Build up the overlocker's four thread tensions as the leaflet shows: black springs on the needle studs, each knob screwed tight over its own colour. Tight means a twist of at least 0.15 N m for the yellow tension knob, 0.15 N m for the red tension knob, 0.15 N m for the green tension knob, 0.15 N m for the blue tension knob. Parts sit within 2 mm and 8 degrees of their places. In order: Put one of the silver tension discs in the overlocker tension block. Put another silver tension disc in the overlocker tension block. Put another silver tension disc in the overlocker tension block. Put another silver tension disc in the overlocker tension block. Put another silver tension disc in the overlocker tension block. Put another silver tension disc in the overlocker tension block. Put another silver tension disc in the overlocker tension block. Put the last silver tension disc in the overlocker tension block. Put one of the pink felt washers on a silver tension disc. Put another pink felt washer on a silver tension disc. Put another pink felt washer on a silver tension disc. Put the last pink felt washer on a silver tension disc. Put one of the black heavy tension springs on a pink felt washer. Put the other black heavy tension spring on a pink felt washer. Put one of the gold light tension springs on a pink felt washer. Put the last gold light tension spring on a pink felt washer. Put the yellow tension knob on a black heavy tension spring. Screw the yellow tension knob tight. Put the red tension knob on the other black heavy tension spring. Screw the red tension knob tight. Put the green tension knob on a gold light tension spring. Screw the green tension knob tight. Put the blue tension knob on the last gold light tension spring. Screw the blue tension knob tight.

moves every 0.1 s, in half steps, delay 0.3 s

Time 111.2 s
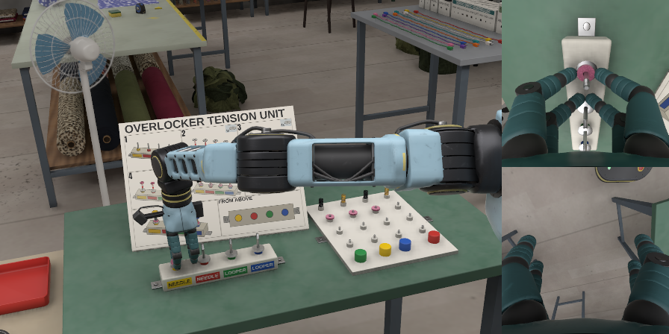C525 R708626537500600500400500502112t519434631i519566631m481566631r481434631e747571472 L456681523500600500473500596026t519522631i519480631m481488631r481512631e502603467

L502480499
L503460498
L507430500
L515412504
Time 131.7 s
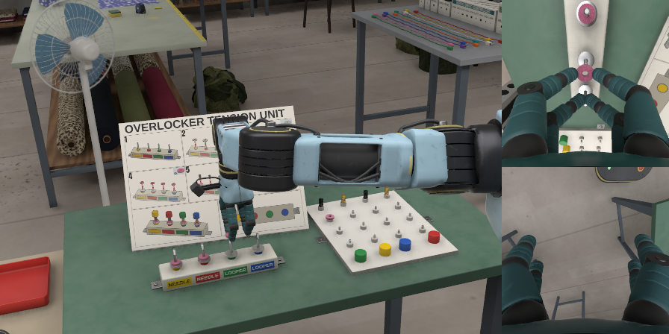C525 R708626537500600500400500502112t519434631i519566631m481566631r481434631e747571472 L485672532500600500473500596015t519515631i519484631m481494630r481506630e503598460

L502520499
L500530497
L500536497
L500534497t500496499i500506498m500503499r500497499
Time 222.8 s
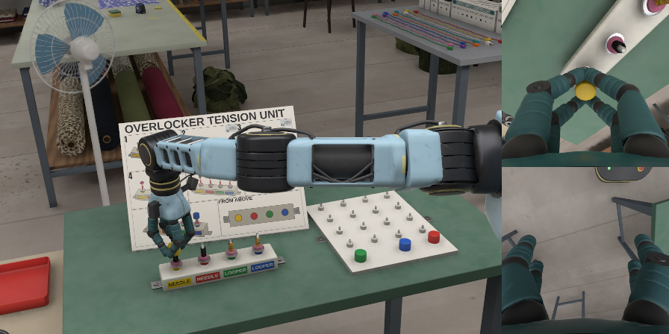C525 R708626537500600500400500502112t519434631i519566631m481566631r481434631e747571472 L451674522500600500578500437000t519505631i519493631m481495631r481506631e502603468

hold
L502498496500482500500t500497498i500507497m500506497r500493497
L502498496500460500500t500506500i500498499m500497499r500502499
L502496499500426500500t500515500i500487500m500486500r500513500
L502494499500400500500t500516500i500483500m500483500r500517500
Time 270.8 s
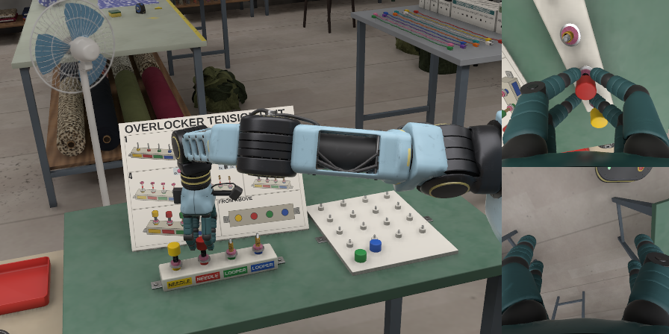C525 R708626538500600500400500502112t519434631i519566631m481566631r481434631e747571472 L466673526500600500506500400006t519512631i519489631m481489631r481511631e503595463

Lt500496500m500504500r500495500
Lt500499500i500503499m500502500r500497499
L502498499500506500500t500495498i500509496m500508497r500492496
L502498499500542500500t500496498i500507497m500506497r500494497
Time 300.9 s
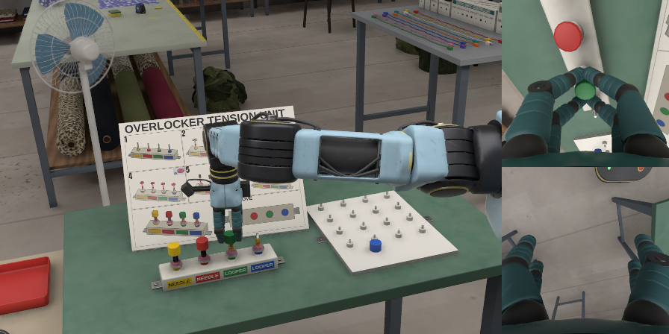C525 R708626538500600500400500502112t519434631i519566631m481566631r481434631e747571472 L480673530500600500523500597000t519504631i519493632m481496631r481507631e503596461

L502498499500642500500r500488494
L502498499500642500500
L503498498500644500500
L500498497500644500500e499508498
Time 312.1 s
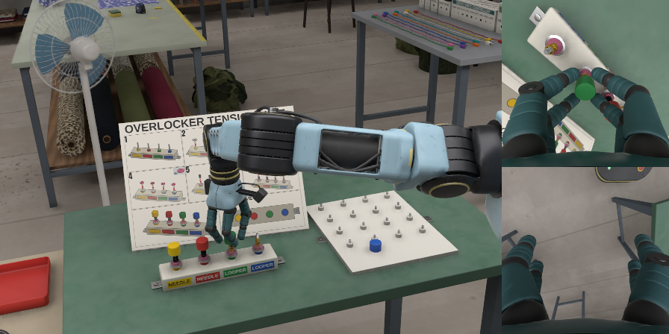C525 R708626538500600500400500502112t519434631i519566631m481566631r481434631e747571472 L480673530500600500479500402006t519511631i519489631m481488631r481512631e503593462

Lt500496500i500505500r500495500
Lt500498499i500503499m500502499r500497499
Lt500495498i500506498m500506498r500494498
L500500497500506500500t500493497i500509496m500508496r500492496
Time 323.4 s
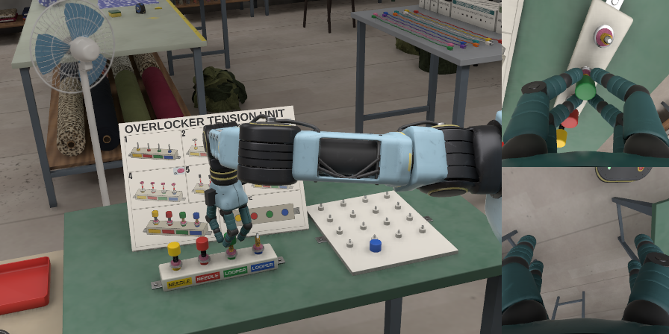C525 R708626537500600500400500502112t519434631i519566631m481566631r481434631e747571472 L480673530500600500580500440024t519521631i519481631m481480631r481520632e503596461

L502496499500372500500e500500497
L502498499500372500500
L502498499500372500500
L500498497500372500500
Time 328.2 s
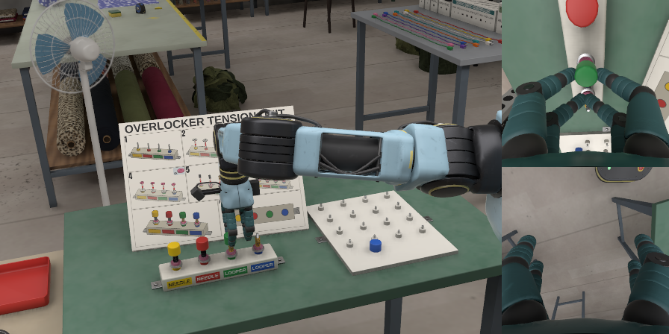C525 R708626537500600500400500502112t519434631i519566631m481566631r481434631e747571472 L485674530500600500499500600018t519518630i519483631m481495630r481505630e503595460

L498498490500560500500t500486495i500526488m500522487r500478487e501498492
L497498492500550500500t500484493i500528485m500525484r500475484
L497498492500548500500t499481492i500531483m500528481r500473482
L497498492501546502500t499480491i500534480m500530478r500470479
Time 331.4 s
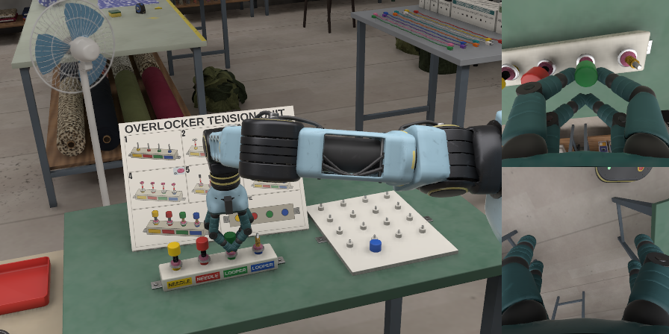C525 R708626538500600500400500502112t519434631i519566631m481566631r481434631e747571472 L481674526500600500599500512017t520518630i519484631m481495630r481505630e504593457

Li502534480
Li502534480
Li502534480
Lt499483493i502530484m500526483r500474483
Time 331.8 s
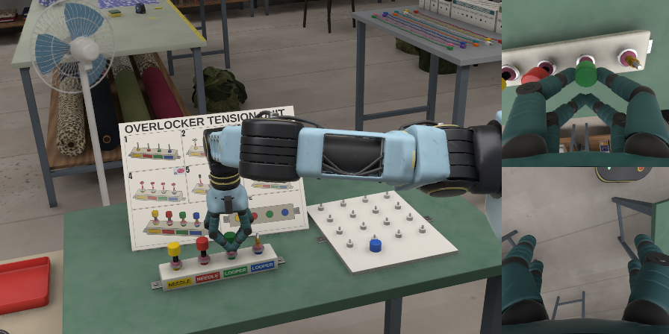C525 R708626538500600500400500502112t519434631i519566631m481566631r481434631e747571472 L481674526500600500599500513017t520517630i519484631m481495630r481505630e504593457

L503496498500498500500t499493498i501513495m500512494r500488494
L503492498500496500500t500501500i500499500m500499500r500501500
L504492499503496500500t500503500i500497500m500497500r500503500
L503492498503498500500t500504500i500496500m500496500r500505500
Lt500509500i500493499m500484500r500515500
L502498499500500500500t499507500i500493499r500515500
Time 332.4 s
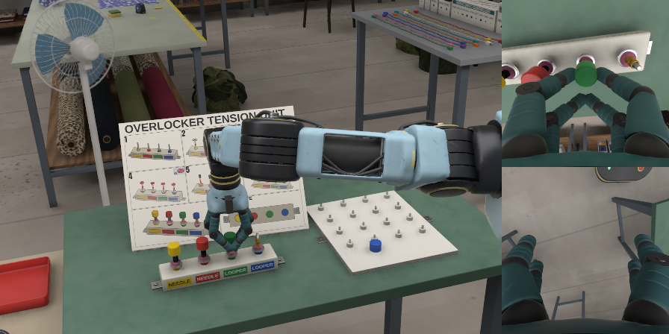C525 R708626538500600500400500502112t519434631i519566631m481566631r481434631e747571472 L481674526500600500599500515021t520519630i519482631m481494631r481507631e504593457

Lt499502501i500496500m500487501
Lt499498501i500499500m500493500r500506500
L500498497i500501500
hold
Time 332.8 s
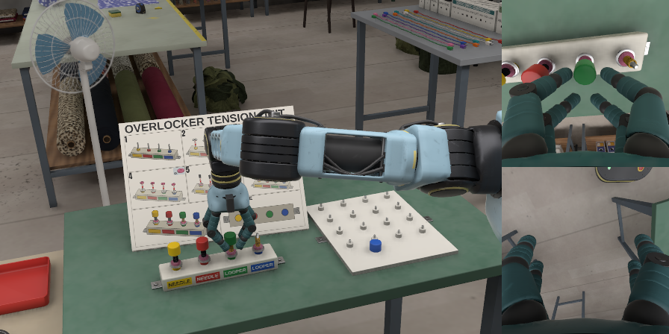C525 R708626537500600500400500502112t519434631i519566631m481566631r481434631e747571472 L481673526500600500599500516036t519527630i519474631m481479631r481521631e504593457

hold
L500482497
L503464498t500497500i500504500m500503500r500498500
L517440500t500494498i500508498m500508498r500493498
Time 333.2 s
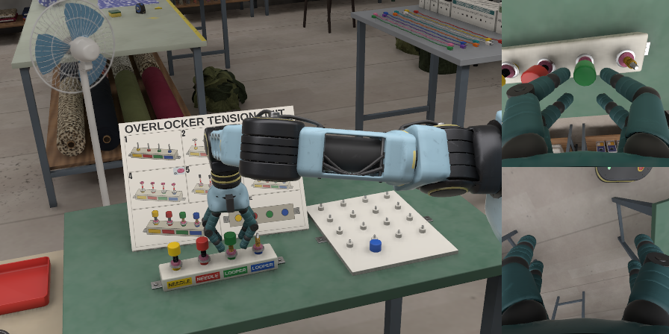C525 R708626537500600500400500502112t519434631i519566631m481566631r481434631e747571472 L481673526500600500599500516033t519524631i519475631m481476631r481523631e504593457

L538430503500498500500t500497500i500503500m500503500r500498500
L572448508500486500500t500494498i500508498m500509498r500491498
L601476512500472500500t500501501i500498501m500499501r500502501
L619498517499456498500i500498501m500498501
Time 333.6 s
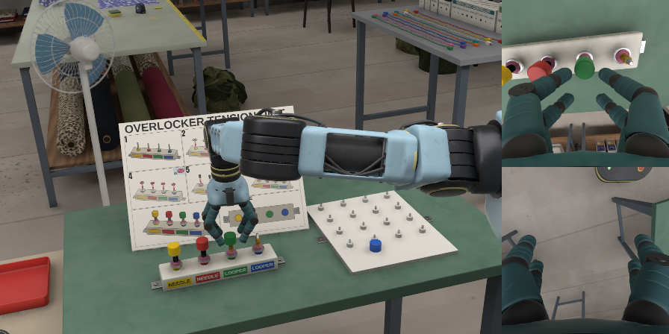C525 R708626538500600500400500502112t519434631i519566631m481566631r481434631e747571472 L483665526500600501599500516024t519520630i519480630m481481630r481519630e505591454

L625506518499444498500e496506515
L626510517500436497500e493514522
L625514515500434497500e491520528
L625518515500434497500
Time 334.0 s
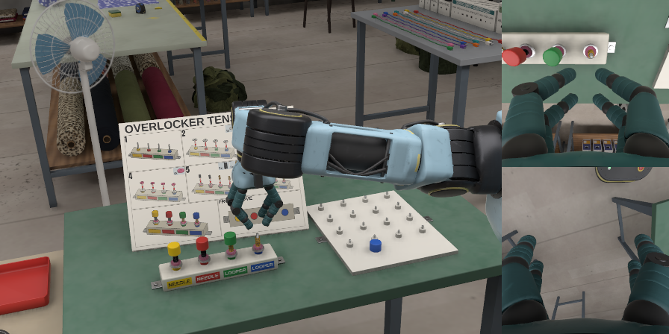C525 R708626537500600500400500502112t519434631i519566631m481566631r481434631e747571472 L500662529499600500594501534024t519520631i519480631m481481631r481520630e505589454

L625522515500434497500
L624528516502432499500
L622532517502432499500
L621532516500432497500
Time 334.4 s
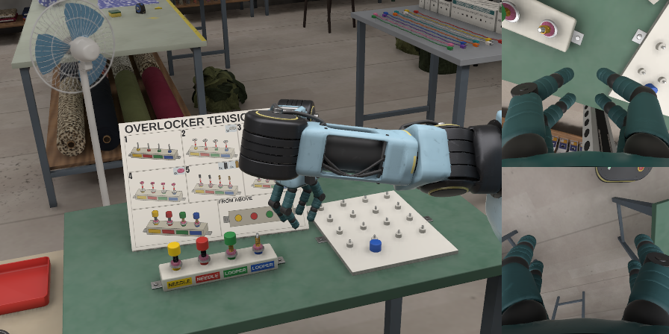C525 R708626537500600500400500502112t519434631i519566631m481566631r481434631e747571472 L522665532499600500574500568026t519521631i519479631m481480631r481521631e503593460

L621532516500434497500
L621532516500434497500
L621534516500434500500
L618532515500434500500
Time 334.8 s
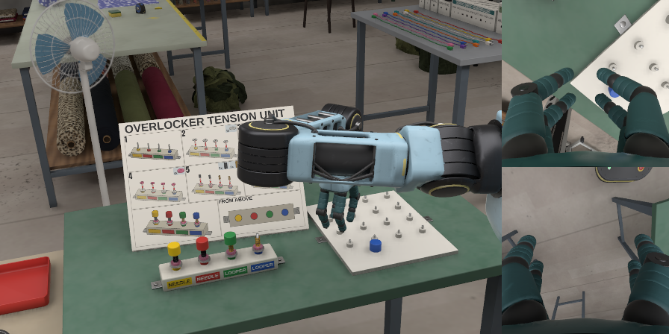C525 R708626538500600500400500502112t519434631i519566631m481566631r481434631e747571472 L546671536500600500535500594026t519521631i519479631m481480631r481521631e502605474

L611530515502434499500
L594524512502442499500
L570518510502452499500e538546554
L539510504
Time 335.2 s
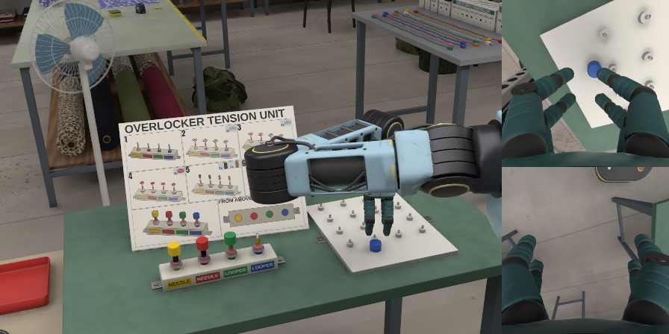C525 R708626538500600500400500502112t519434631i519566631m481566631r481434631e747571472 L564676538499600500501500600026t519521631i519479631m481480631r481521631e508622490

L517504500502486499500
hold
hold
hold
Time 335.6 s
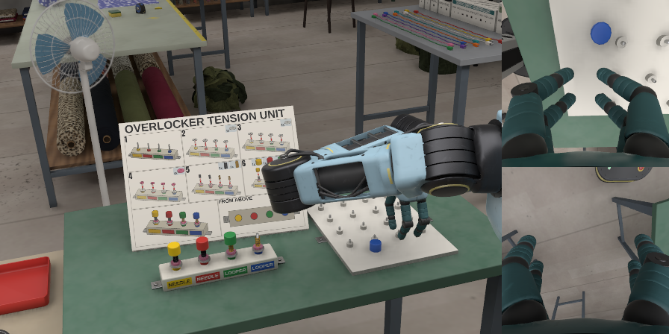C525 R708626538500600500400500502112t519434631i519566631m481566631r481434631e747571472 L576679540499600500475500597026t519521631i519479631m481480631r481521631e513628498

hold
hold
L497500500
hold
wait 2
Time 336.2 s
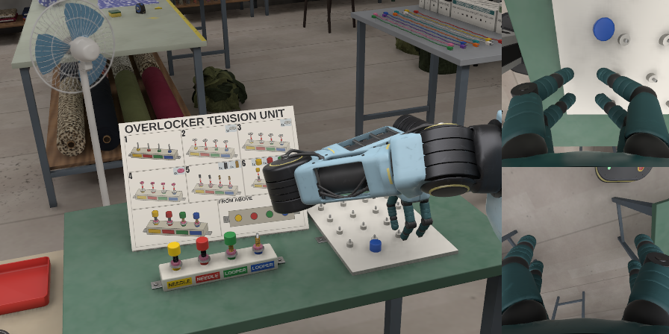C525 R708626538500600500400500502112t519434631i519566631m481566631r481434631e747571472 L576679540500600501474499597026t519521631i519479631m481480631r481521631e512628497

L484500499500512500500
L467500498500526500500
L442498501500540500500
L425498501500548500500
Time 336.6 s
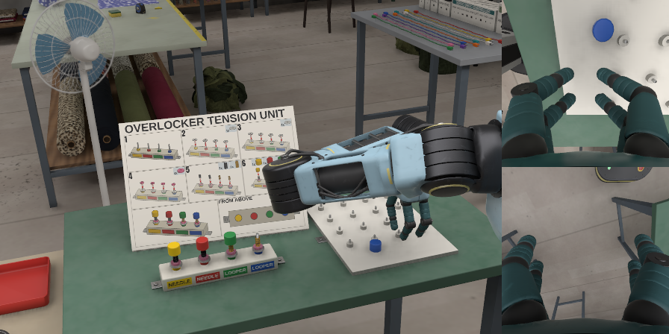C525 R708626538500600500400500502112t519434631i519566631m481566631r481434631e747571472 L576680540500600501474499597026t519521631i519479631m481480631r481521631e512628497

L426498503500546500500
L438500502500540500500
L462500502500524500500
L483500500501512502500
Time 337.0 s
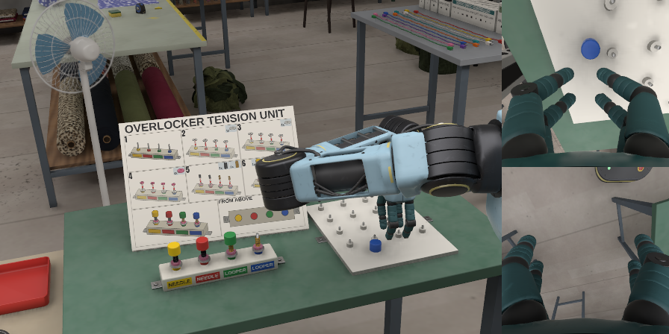C525 R708626538500600500400500502112t519434631i519566631m481566631r481434631e747571472 L566679541500600500498500600026t519521631i519479631m481480631r481521631e507621489

hold
L500498497
hold
hold
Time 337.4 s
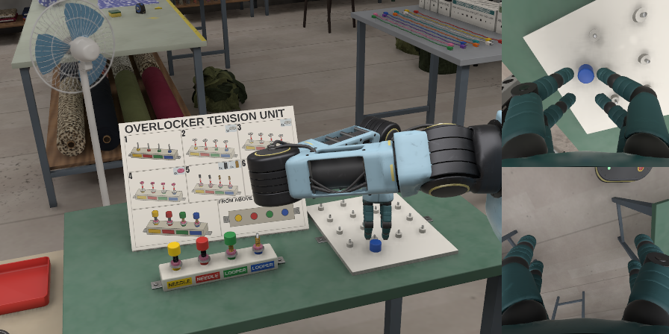C525 R708626538500600500400500502112t519434631i519566631m481566631r481434631e747571472 L559680541500600500513500599026t519521631i519479631m481480631r481521631e506618487

hold
L500512500500484500500
L500526500497472500500
L500540500497474500500
L500542497500486500500t500495500i500505500m500505500r500496500
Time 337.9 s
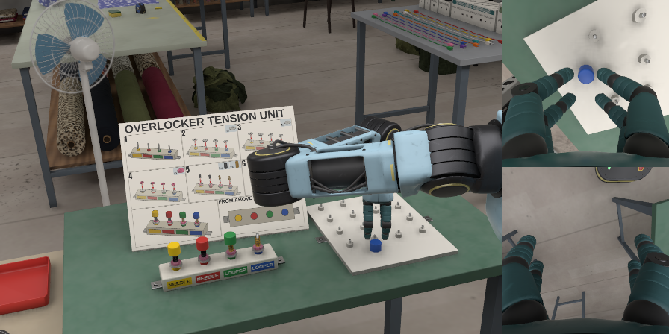C525 R708626538500600500400500502112t519434631i519566631m481566631r481434631e747571472 L559680541500600501511499599026t519521631i519479631m481480631r481521631e506618487

L500536497
L500524497t500495500m500505500r500496500
Lt500495500i500505500m500505500r500496500
Lt500495500i500505500m500505500r500496500
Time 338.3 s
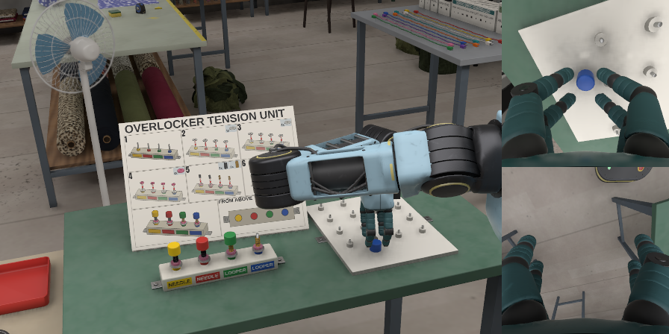C525 R708626538500600500400500502112t519434631i519566631m481566631r481434631e747571472 L559686541500600499499501600022t519519631i519481631m481481631r481520631e506621487

Lt500495500m500505500r500496500
L499500498t500495500i500505500m500505500r500496500
Lt500495500i500505500m500505500r500496500
Lt500495500m500505500r500496500
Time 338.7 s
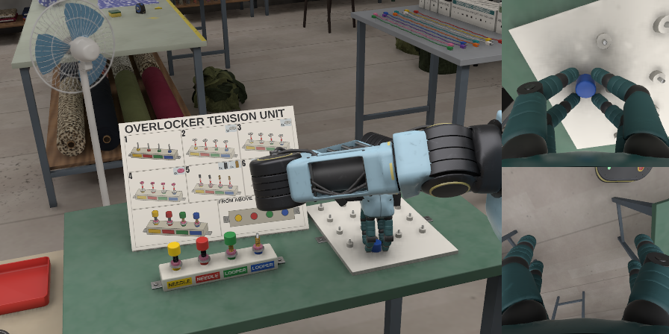C525 R708626538500600500400500502112t519434631i519566631m481566631r481434631e747571472 L559689541500600500499500600010t519512631i519486631m481487631r481515631e506622487

Lt500495500i500505500m500505500r500496500
Li500505500m500500499r500496500
Lr500496500
Lt500498499i500502499m500502499r500499500
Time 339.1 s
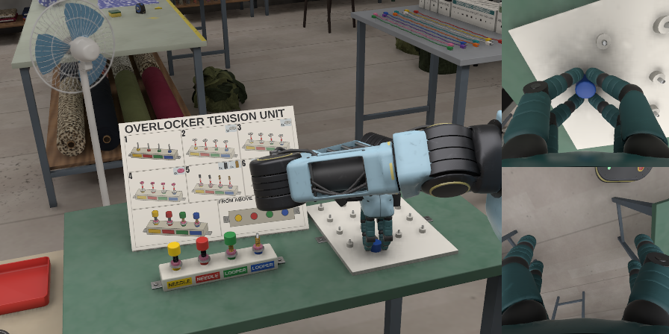C525 R708626538500600500400500502112t519434631i519566631m481566631r481434631e747571472 L559689541500600500499500600000t519507631i519491631m481492631r481511631e506621487

Lt500495498i500506497m500508498r500496498
Lt500492495i500511494m500513495r500491495
Lt500490495i500514493m500514494r500489494
hold
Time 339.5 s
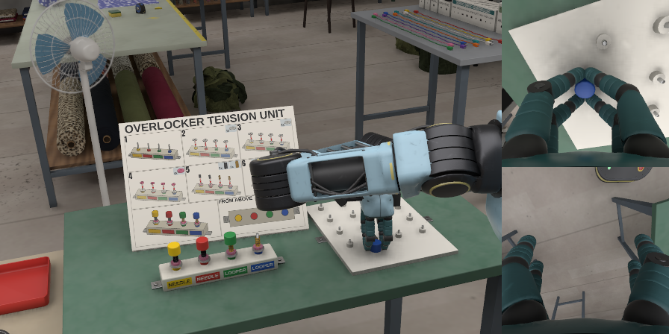C525 R708626538500600500400500502112t519434631i519566631m481566631r481434631e747571472 L559689541500600500499500600000t519506632i519492632m481492631r481508631e506621487

hold
L500484497
L499466498
L489442498500496500500
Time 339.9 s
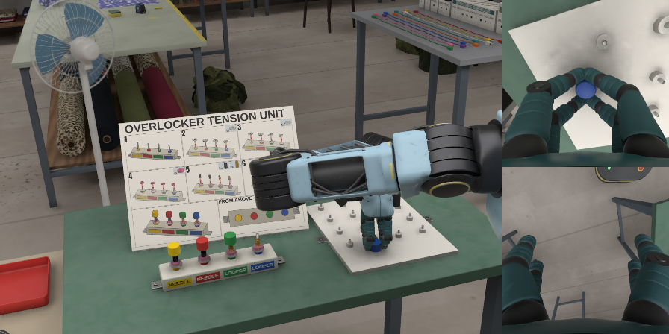C525 R708626538500600500400500502112t519434631i519566631m481566631r481434631e747571472 L559689541500600500499500600000t519504631i519493631m481496630r481507630e506621487

L472428495500494500500
L441434492500490500500
L414448489500486500500
L396460487500484500500
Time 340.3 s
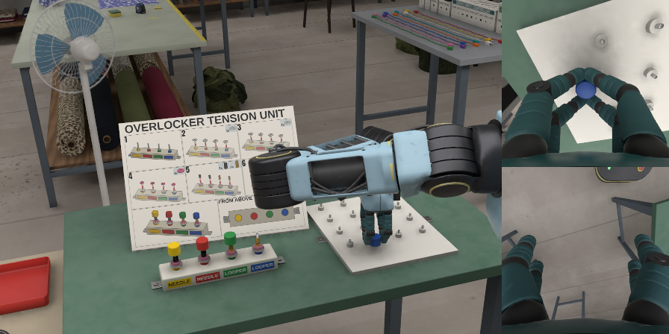C525 R708626538500600500400500502112t519434631i519566631m481566631r481434631e747571472 L558682541500600500498500600000t519504631i519493631m481496630r481507630e505618486

L390464486498484501500
L390466486498484501500
L390466486500484500500
L389470487500484500500e503458449
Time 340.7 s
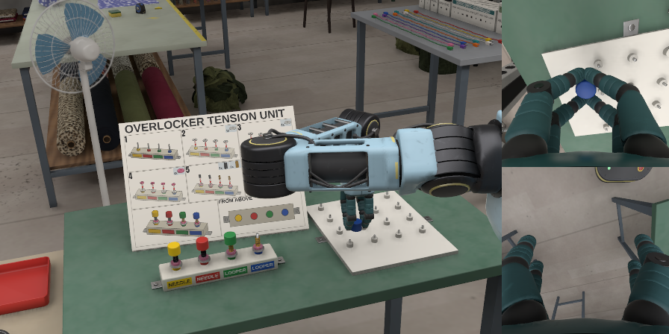C525 R708626537500600500400500502112t519434631i519566631m481566631r481434631e747571472 L543673540500600500490500599000t519504631i519493631m481496630r481507630e502605474

L388474486500484500500
L388482486500486500500
L388490486500488503500
L393500487500492503500
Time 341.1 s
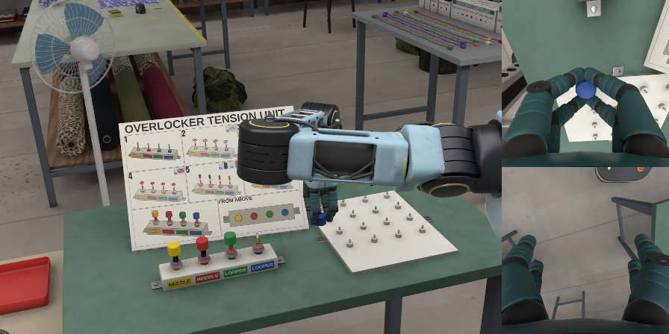C525 R708626538500600500400500502112t519434631i519566631m481566631r481434631e747571472 L524667538501600500480500598000t519504631i519493631m481496630r481507630e503596465

L400508487
L422514489
L445518492
L472512495
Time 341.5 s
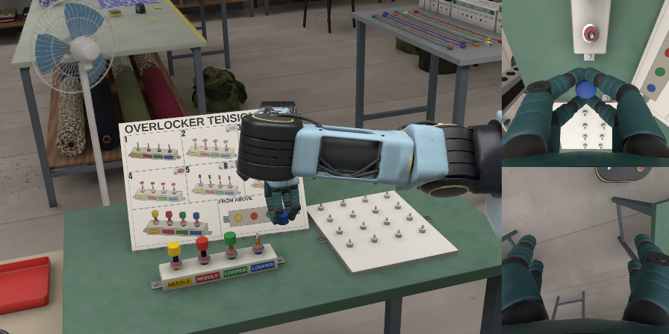C525 R708626537500600500400500502112t519434631i519566631m481566631r481434631e747571472 L504666536501600500474500596000t519504631i519493631m481496630r481507630e503593461

L489506498
hold
hold
hold
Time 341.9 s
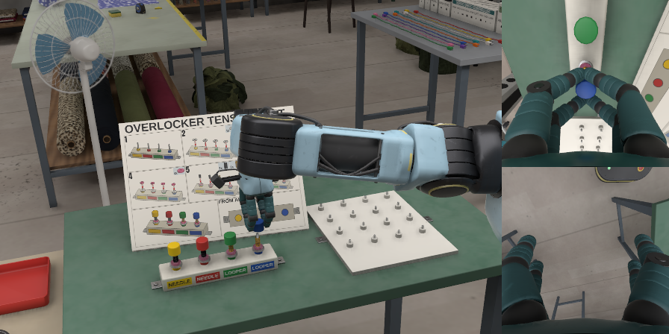C525 R708626538500600500400500502112t519434631i519566631m481566631r481434631e747571472 L494669535500600500473500596000t519504631i519493631m481496630r481507630e503594461

hold
L502498496
hold
L503498498
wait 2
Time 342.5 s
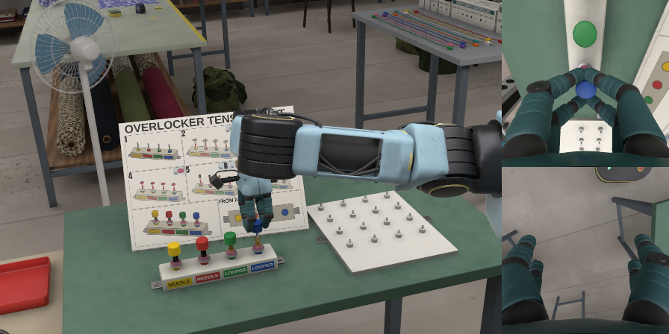C525 R708626538500600500400500502112t519434631i519566631m481566631r481434631e747571472 L494669534500600500473500596000t519504631i519493631m481496630r481507630e503593461

hold
L502502496
L502506496
L502510496
L500510497
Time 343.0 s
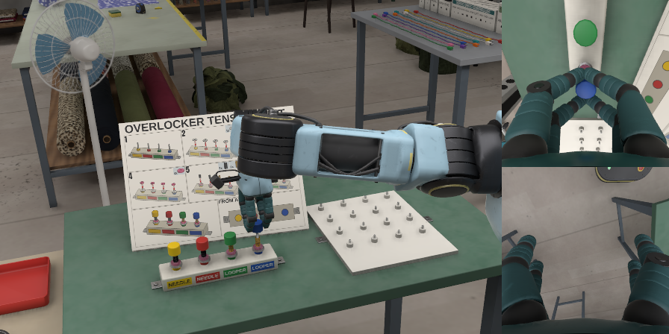C525 R708626538500600500400500502112t519434631i519566631m481566631r481434631e747571472 L495669534500600500473500596000t519504631i519493631m481496630r481507630e503593461

L500510497
L500508497
L502508499
L502506499
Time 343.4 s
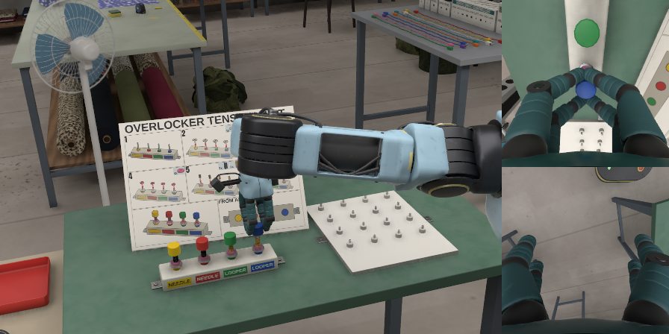C525 R708626538500600500400500502112t519434631i519566631m481566631r481434631e747571472 L495671534500600500473500596000t519504631i519493631m481496630r481507630e503594461

hold
hold
hold
L502500499502544499500
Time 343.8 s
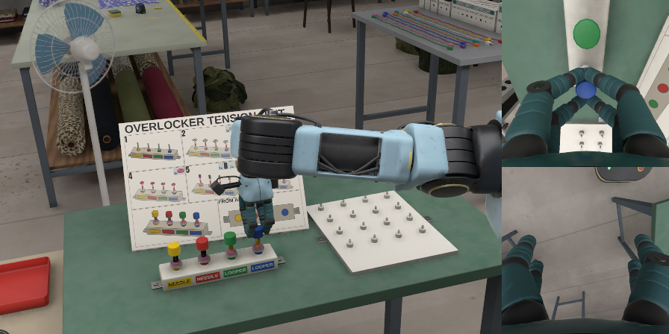C525 R708626537500600500400500502112t519434631i519566631m481566631r481434631e747571472 L495672534500600500473500596000t519504631i519493631m481496630r481507630e503594462

L502500499502586499500
L502500499500622500500
L502498499500634500500
L502498499500640500500
L502498499500642500500e499508498
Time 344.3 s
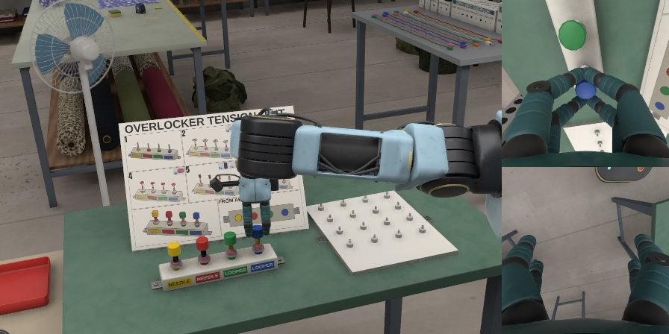C525 R708626537500600500400500502112t519434631i519566631m481566631r481434631e747571472 L495672534500600500514500599000t519504631i519493631m481496630r481508630e503594462

L502500499500642500500
L500498497500642500500
L500498497502642499500
L502498499502642499500
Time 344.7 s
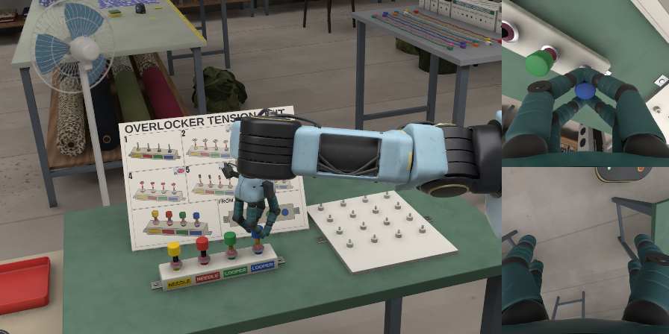C525 R708626538500600500400500502112t519434631i519566631m481566631r481434631e747571472 L495673534500600500590500544000t519502630i519494630m481496630r481507630e503595462

L502498499500642500500
L502498499500642500500
L502498499500642500500
L503498498500636500500e499508498
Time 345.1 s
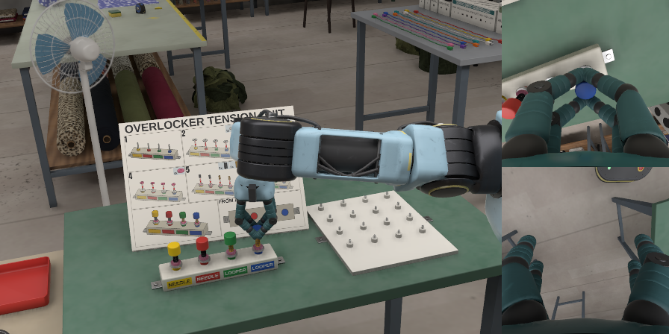C525 R708626537500600500400500502112t519434631i519566631m481566631r481434631e747571472 L495673534500600500591500460000t519502630i519494631m481498630r481506629e503595462

L503500498500612500500
L502500499500582500500
L500498497500546500500
L500498497500520500500
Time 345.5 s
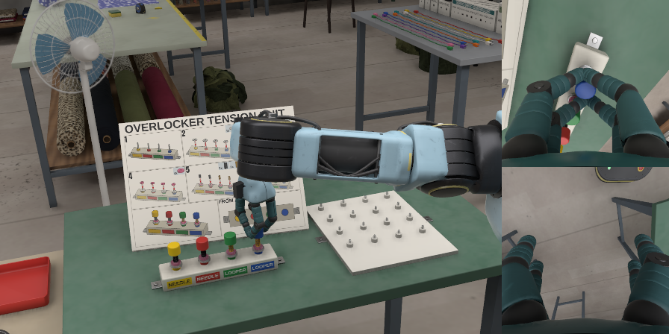C525 R708626538500600500400500502112t519434631i519566631m481566631r481434631e747571472 L495673534500600500543500410000t519502630i519493631m481498629r481506629e503596461

L502498499500506500500t499496499i500510496m500505498r500494498
Lt499496498
hold
L502500499500494500500m500505497
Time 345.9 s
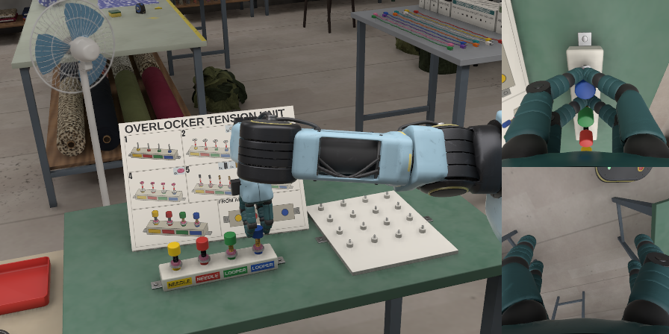C525 R708626538500600500400500502112t519434631i519566631m481566631r481434631e747571472 L495673534500600500524500403000t519503630i519492631m481498629r481507630e503596461

L503500498500458500500t500499499i500507497m500501499r500497499
L500498497500416500500t500506500i500499498m500494500r500503500
L500498497500382500500t500510500i500494499m500488501r500508501
L502498496500366500500t500509501i500493500m500488502r500509502
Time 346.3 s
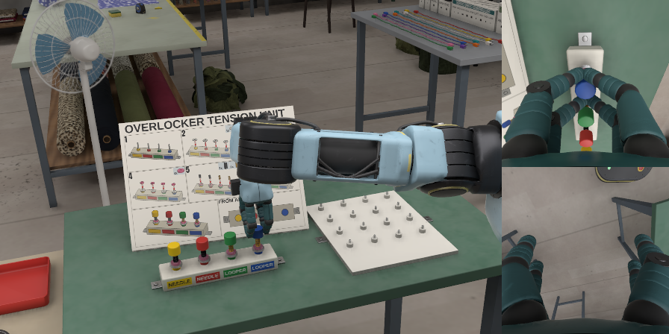C525 R708626537500600500400500502112t519434631i519566631m481566631r481434631e747571472 L495673534500600500531500405000t519504630i519492632m481498629r481506630e503596462

L503498498500358500500m500492501r500506501
L502498499500356500500
L502498499501356502500t500501500m500499500e500502500
L500500497501358502500
